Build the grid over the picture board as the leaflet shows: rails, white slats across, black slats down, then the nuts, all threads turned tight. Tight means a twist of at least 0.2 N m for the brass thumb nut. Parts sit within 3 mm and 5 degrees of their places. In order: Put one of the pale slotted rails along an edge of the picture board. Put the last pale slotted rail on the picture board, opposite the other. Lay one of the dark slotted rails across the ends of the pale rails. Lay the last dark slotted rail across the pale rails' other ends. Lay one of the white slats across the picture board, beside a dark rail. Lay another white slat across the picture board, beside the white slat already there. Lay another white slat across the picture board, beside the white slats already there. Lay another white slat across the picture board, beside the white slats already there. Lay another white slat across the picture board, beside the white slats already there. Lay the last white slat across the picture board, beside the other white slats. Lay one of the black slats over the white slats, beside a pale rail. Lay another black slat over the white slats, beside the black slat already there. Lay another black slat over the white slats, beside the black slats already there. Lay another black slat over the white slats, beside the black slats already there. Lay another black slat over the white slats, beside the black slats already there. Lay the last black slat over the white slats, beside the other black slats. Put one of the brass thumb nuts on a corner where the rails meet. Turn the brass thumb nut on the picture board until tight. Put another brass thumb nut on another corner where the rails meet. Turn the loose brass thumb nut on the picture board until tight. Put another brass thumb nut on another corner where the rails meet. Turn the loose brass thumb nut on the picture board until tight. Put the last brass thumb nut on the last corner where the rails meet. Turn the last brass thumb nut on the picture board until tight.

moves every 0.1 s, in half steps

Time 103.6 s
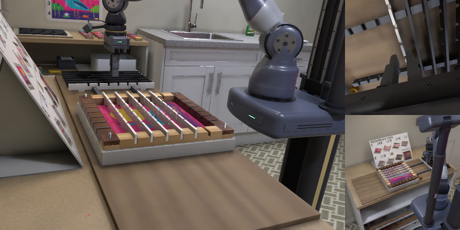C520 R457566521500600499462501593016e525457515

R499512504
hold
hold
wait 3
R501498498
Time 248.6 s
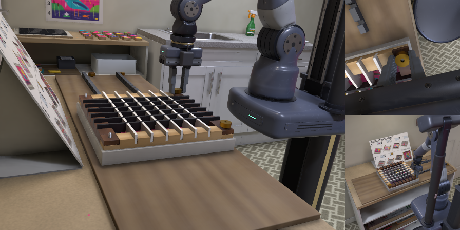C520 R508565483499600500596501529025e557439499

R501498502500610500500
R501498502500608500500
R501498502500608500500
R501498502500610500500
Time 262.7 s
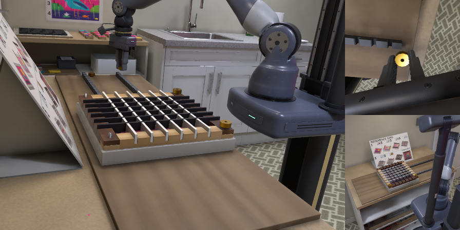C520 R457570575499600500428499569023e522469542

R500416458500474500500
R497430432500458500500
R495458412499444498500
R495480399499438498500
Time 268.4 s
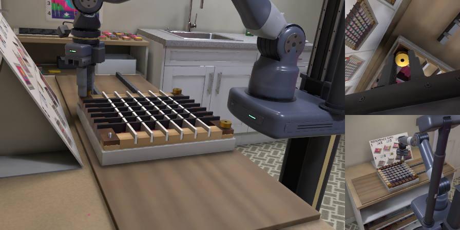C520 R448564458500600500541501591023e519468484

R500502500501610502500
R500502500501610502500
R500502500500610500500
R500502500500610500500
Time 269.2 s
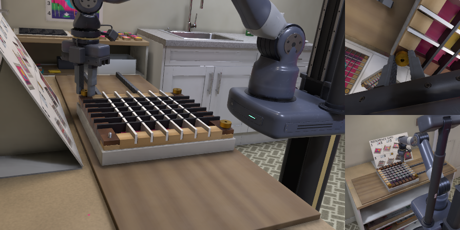C520 R448564458500600499592500461023e519468484

R502500501501602502500
R502500501501566502500
hold
hold
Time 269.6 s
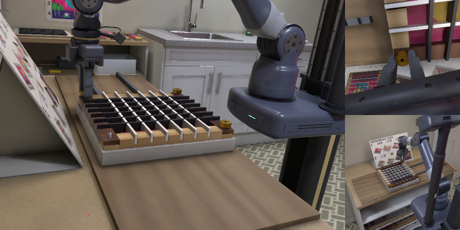C520 R448564458499600499554500416023e520467484

R502500501500500500500
hold
R502502501500500500510
hold
hold
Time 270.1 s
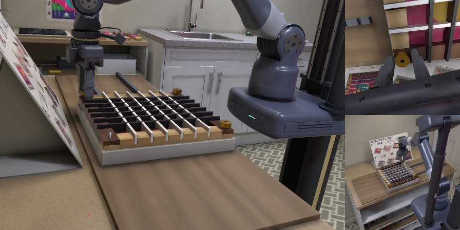C520 R448565458499600499554500416033e519468484

hold
R501496502500492500500
R501496502500454500500
R502498501500412500500
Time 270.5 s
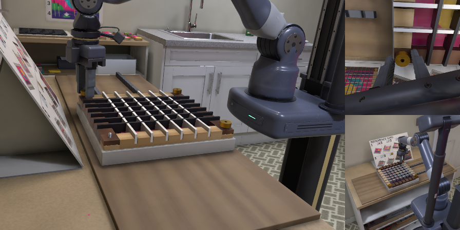C520 R448565458499600500573500432033e519468484

R502498501500394500500
R502498501500392500500
R501498502500390500500
R500498500500392500500
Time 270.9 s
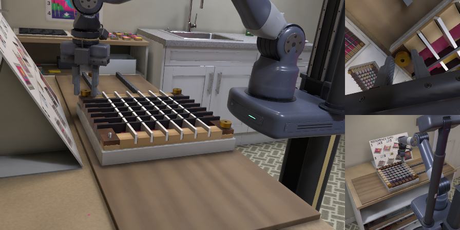C520 R448565458499600500600501508033e519468484

R502498501500392500500
R502498501500392500500
R502498501500390500500
R501500502500392500500
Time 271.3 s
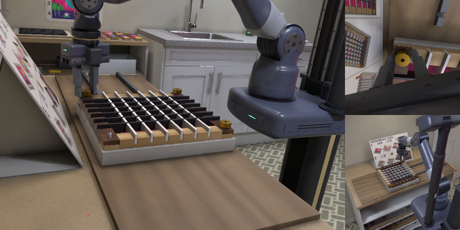C520 R448565457499600500562501579033e520467484

R501500502499390498500
R501498502499390498500
R502498501500390500500
R502498501500390500500
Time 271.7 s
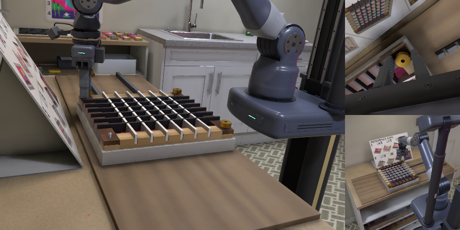C520 R448565458499600500483500599033e519468484

R502498501500390500500
R501498502500390500500
R502498501500392500500
R502498501500392500500
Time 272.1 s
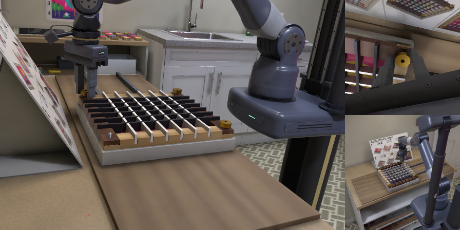C520 R448565458499600500416500554033e519468484

R502498501500390500500
R501498502500390500500
R501498502500390500500
R502498501500390500500
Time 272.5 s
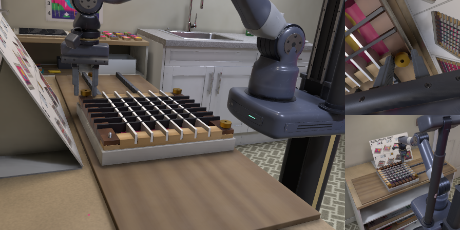C520 R448565458499600500404499473033e519468484

R502498501500392500500
R502498501500392500500
R501500502500392500500
R501500502500390500500
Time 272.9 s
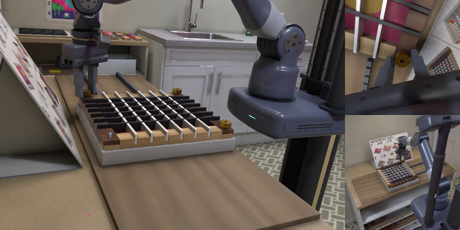C520 R448565458499600500455499411033e519468484

R502498501500392500500
R502498501500398500500
R502498501500438500500
R501498502
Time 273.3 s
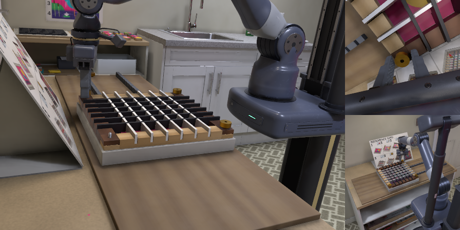C520 R448565458499600500513500401033e519468484

hold
R502498501500500500500
R502498501
R501498502498500501467
hold
R502498501500500500500
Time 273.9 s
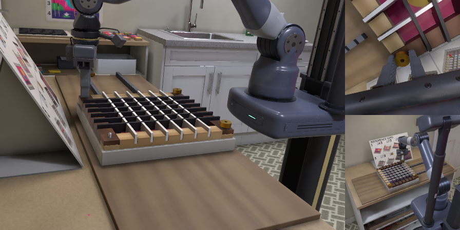C520 R448565458499600499513499401026e519468484

hold
R502498501500508500500
R502498501500546500500
R502498501500588500500
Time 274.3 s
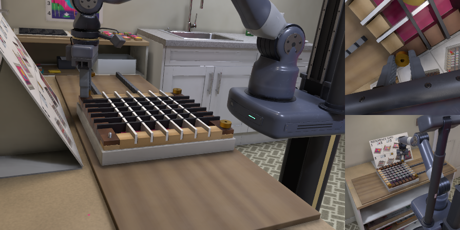C520 R448565458499600500498499400025e519468484

R502498501500606500500
R502498499500606500500
R502498499500610500500
R502498499500608500500
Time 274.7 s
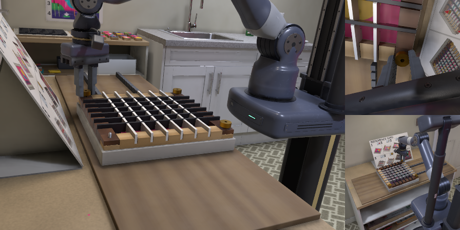C520 R448565458499600499425499434025e519468484

R502498499500608500500
R502498499500610500500
R502498499500608500500
R502498499500608500500
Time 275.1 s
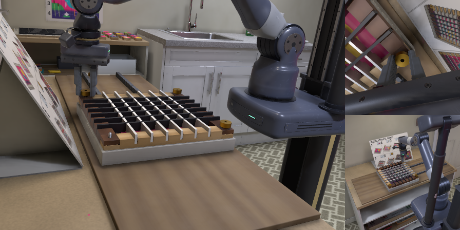C520 R448565458499600499400500510025e519468484

R502498499500610500500
R502498499500610500500
R500498500500608500500
R500498500501608502500
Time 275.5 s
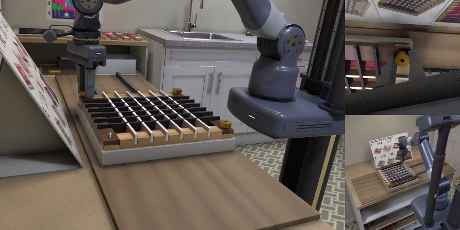C520 R448565458500600500440500580025e519468484

R500498500501610502500
R500498500501610502500
R500498500501608502500
R500498500501608502500
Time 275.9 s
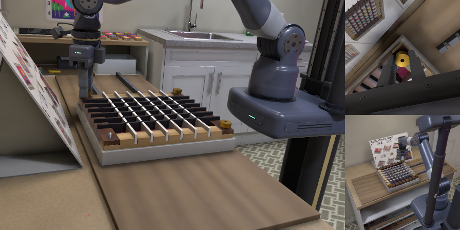C520 R448565458500600500519500598025e519468484

R500498500501610502500
R500498500500608500500
R500498500500610500500
R501498502501608502500
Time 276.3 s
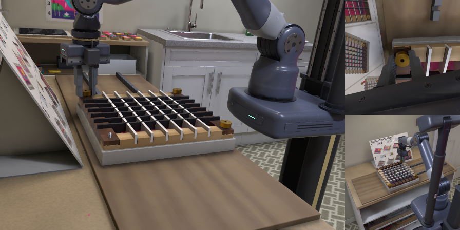C520 R448565458500600500586500552025e519468484

R501498502501608502500
R501498502501608502500
R501498502501610502500
R502498501500608500500
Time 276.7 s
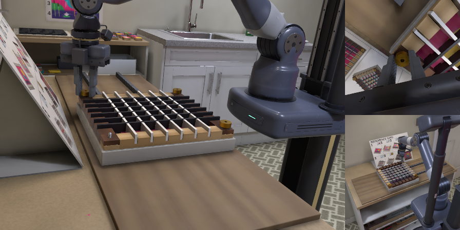C520 R448565458500600500596500472025e519468484

R502498501501608502500
R502498501501602502500
R502498501500564500500
R502498501500524500500
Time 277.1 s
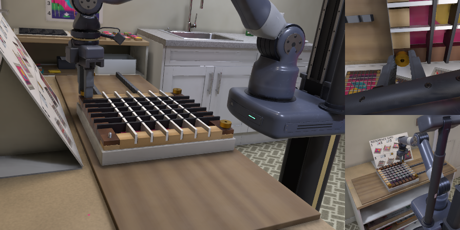C520 R448565458500600500557500418025e519468484

hold
hold
R502498501500498500510
R502498501500498500508
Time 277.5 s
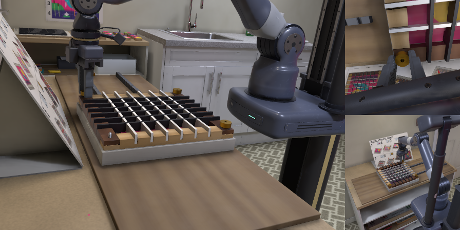C520 R448565458500600500555500417025e519468484

hold
hold
R501498502500494500500
R501498502500454500500
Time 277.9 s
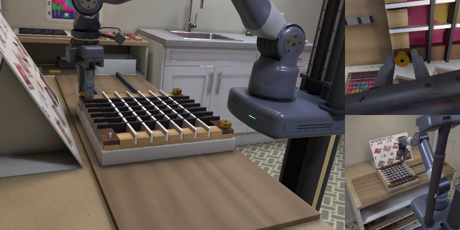C520 R448565458500600500557500418033e519468484

R501498502500412500500
R502498499498394501500
R502498499498390501500
R501498502500392500500
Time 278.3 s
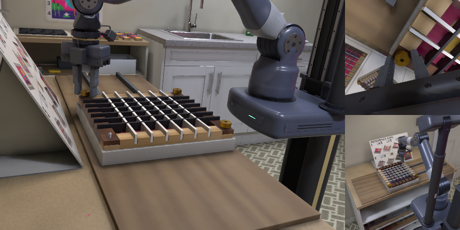C520 R448565457499600499598501478033e520468484

R501500502500392500500
R502500501500392500500
R503498503500392500500
R502498501500392500500
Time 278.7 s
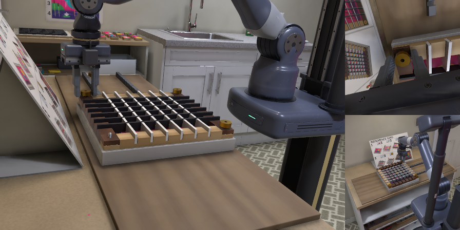C520 R448565458499600500581501558033e520468484

R501498502500392500500
R501498502500392500500
R501498502500392500500
R502498501500390500500
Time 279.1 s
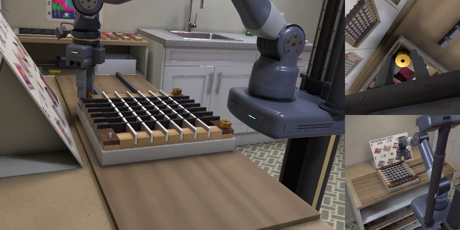C520 R448565458499600500513501599033e519468484

R502498501500390500500
R502498501500390500500
R501498502500392500500
R501498502500392500500
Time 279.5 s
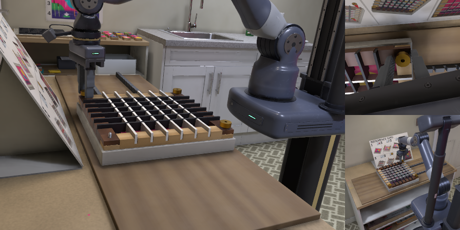C520 R448565458499600499435500576033e519468484

R502498501500392500500
R502498501502390499500
R502498501500392500500
R502500501500392500500
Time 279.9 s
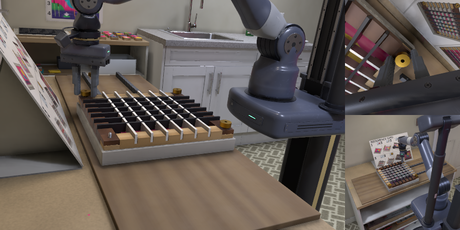C520 R448565457499600499400499503033e519468484

R501498502500390500500
R500498500500390500500
R502498501500392500500
R502498501500392500500
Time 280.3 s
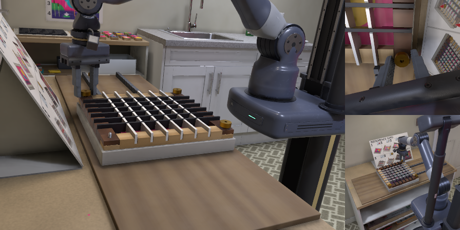C520 R448565458499600500431499428033e519468484

R502498501500392500500
R501500502500392500500
R501498502500400500500
R502498501500438500500
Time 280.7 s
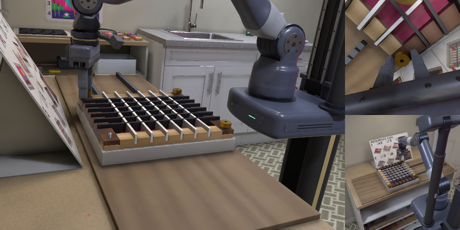C520 R448565458499600500504500400033e519468484

R502498501
hold
hold
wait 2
R501498504
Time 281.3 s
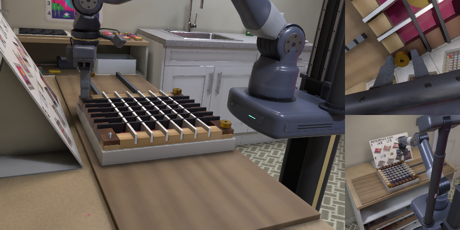C520 R448565458499600500514500401033e519468484

hold
R503498503
hold
hold
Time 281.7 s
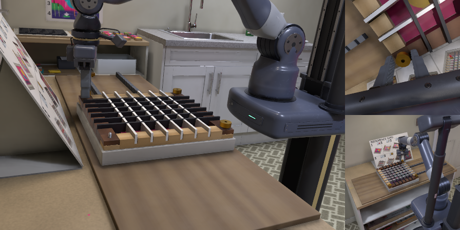C520 R448565458499600500514500401033e520468484

R501498502500498500467
hold
hold
hold
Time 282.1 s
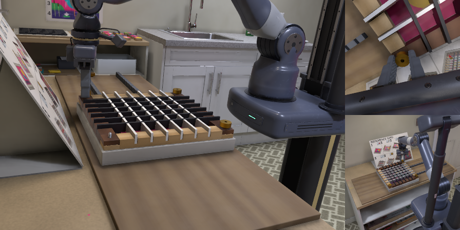C520 R448565458499600500515500401024e519468484

R503498503500508500500
R503498503500548500500
R503498503500588500500
R501498504500608500500
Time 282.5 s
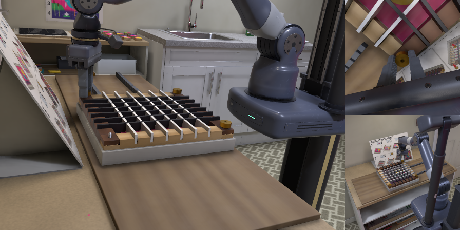C520 R448565458499600500480500402024e519468484

R501498504500608500500
R501498504501610502500
R501498504501612502500
R502498501500608500500
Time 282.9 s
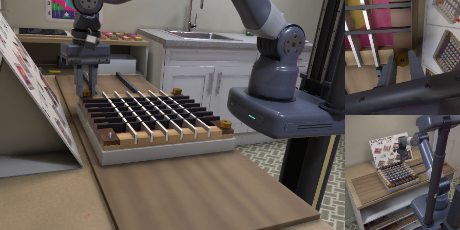C520 R448565458499600500414499449024e520467484

R502498501500608500500
R502498501500610500500
R502498501500612500500
R502498501500610500500
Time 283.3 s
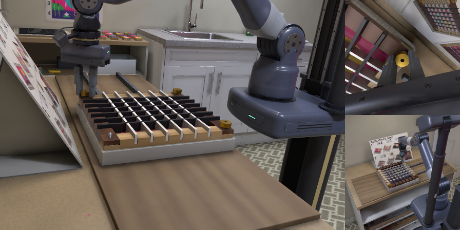C520 R448565458500600500405500530023e519468484

R501498502500608500500
R501498502501608502500
R501498502501610502500
R501498502500608500500
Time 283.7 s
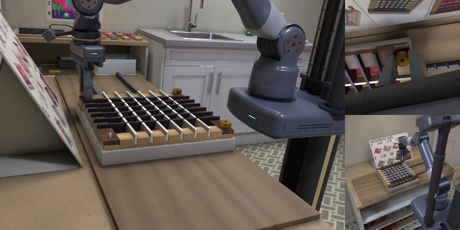C520 R448565458499600500448500586023e519468484

R501498502500610500500
R501498504501610502500
R501498504501608502500
R501498504500608500500
